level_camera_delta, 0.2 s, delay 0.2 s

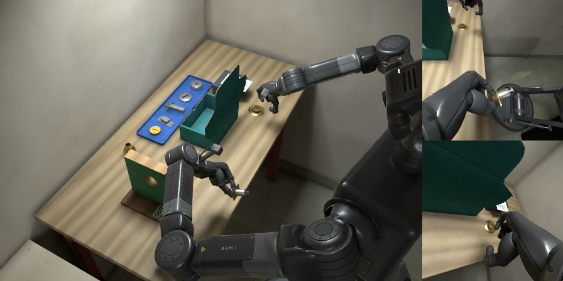R 208 1006 1094, 0 100 1, -48 0 88, 26, tips 16 18 107, 16 75 108, 6 43 75, -10 40 66, -21 39 60. L 64 1007 706, 52 71 -47, -34 -33 -88, 2, tips 15 -35 124, 16 -58 125, 7 -45 63, -10 -42 56, -22 -41 51. Base. Camera 1939, 0 74 68, 100 0 0

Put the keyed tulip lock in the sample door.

R491565591500519501501t500500500i500500500m500500500r500500500l500500500 L507489503480448489498t502485494i503515494m500500500r500500500l500500500 B500500500
